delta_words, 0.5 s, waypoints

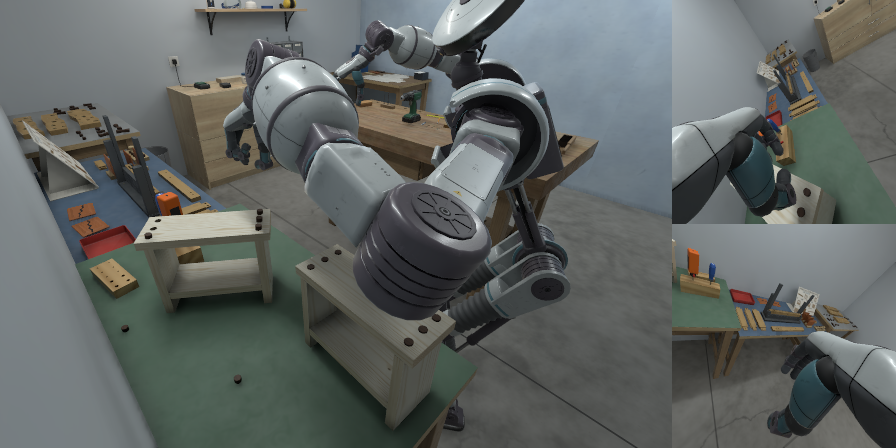R 41 309 1401, 0 100 0, -100 0 7, 70, tips 21 13 153, 30 103 155, 6 103 155. L -198 316 754, -1 100 -2, 83 0 -56, 14, tips 24 -34 133, 26 -83 135, 9 -54 93. Base. Camera 646, 0 53 85, 100 0 0

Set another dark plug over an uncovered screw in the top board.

R right 0 open 1t500500500i500500500m500500500 L left 153 down 38 near 107 tipnear 5 cw 2 tipleft 4t500500500m500500500 B500500500
